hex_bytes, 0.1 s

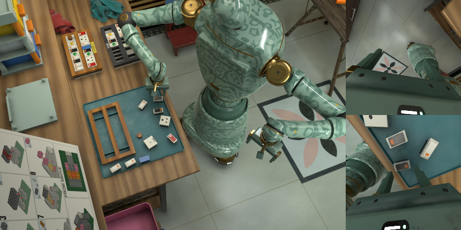R -66 1380 838, -2 100 0, -100 -2 -9, 57. L 373 1228 475, 0 100 0, -72 0 70, 110. Base. Camera 2214, 1 89 46, 100 -1 0

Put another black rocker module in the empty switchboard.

80D7F28388008008007BF800800800800800800000800800800
